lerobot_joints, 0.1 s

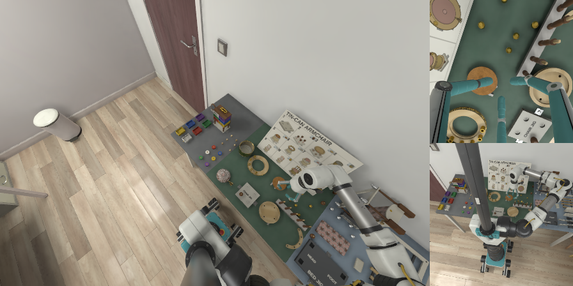R joints 110 41 -105 104 -81 82 66, 500 -111 890, 0 1 -100, -100 10 0, 37, tips 0 -25 199, 21 12 200, -21 12 200. Torso joints 270. Base. Camera 113 40 1774, 30 33 -89, 74 -68 -1
{"j1.pos": 110.3, "j2.pos": 41.5, "j3.pos": -104.6, "j4.pos": 104.0, "j5.pos": -80.9, "j6.pos": 82.4, "j7.pos": 66.2, "grip.pos": 21, "thumb_x.pos": 0.0, "thumb_y.pos": -24.9, "thumb_z.pos": 199.4, "index_x.pos": 21.4, "index_y.pos": 12.4, "index_z.pos": 199.7, "middle_x.pos": -21.2, "middle_y.pos": 12.5, "middle_z.pos": 199.6, "t1.pos": 269.6, "forward.pos": 0.0, "left.pos": 0.0, "turn_left.pos": 0.0}

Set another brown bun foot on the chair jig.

{"j1.pos": 111.0, "j2.pos": 45.1, "j3.pos": -106.0, "j4.pos": 97.8, "j5.pos": -80.8, "j6.pos": 83.2, "j7.pos": 60.3, "grip.pos": 21, "thumb_x.pos": 0.0, "thumb_y.pos": -24.9, "thumb_z.pos": 199.4, "index_x.pos": 21.4, "index_y.pos": 12.6, "index_z.pos": 199.6, "middle_x.pos": -21.0, "middle_y.pos": 12.5, "middle_z.pos": 199.5, "t1.pos": 268.2, "forward.pos": 0.0, "left.pos": 0.2, "turn_left.pos": 0.0}
